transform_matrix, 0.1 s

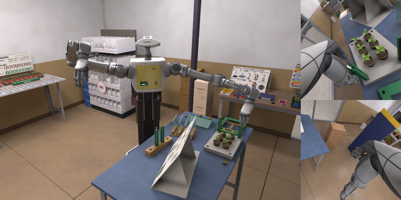R 521 -454 482, 0 0 -100, 98 -20 0, 104, tips 9 -10 133, 25 112 135, 6 113 135, -11 113 131. L 617 612 149, -1 0 -100, -78 63 1, 19, tips 15 -26 134, 17 -76 135, 7 -46 78, -11 -44 70. Base. Camera 1819 -141 851, -93 8 -37, 10 100 -2
right matrix: 0.196 0.981 -0.001 0.521 0.981 -0.196 0.002 -0.454 0.002 -0.001 -1.000 0.482; gripper: 0.104; thumb: 0.009 -0.010 0.133; index: 0.025 0.112 0.135; middle: 0.006 0.113 0.135; ring: -0.011 0.113 0.131
left matrix: -0.627 -0.779 -0.007 0.617 -0.779 0.627 0.002 0.612 0.003 0.007 -1.000 0.149; gripper: 0.019; thumb: 0.015 -0.026 0.134; index: 0.017 -0.076 0.135; middle: 0.007 -0.046 0.078; ring: -0.011 -0.044 0.070
base: 0.000 0.000 0.000

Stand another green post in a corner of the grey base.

right matrix: 0.196 0.981 0.000 0.520 0.981 -0.196 0.004 -0.454 0.004 -0.001 -1.000 0.482; middle: 0.007 0.113 0.135
left matrix: -0.627 -0.779 -0.006 0.617 -0.779 0.627 0.002 0.611 0.002 0.006 -1.000 0.187; index: 0.016 -0.075 0.135; middle: 0.007 -0.047 0.080; ring: -0.011 -0.044 0.072
